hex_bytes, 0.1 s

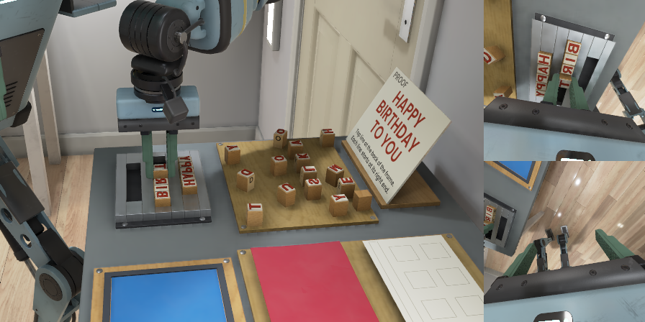R -301 299 564, 0 100 0, -59 0 -81, 110. L -104 459 756, 0 100 0, -99 0 -17, 20. Base. Camera 493, 2 51 86, 100 -4 0

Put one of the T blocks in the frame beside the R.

80080080080080080000080E800823800800800FFB800800800
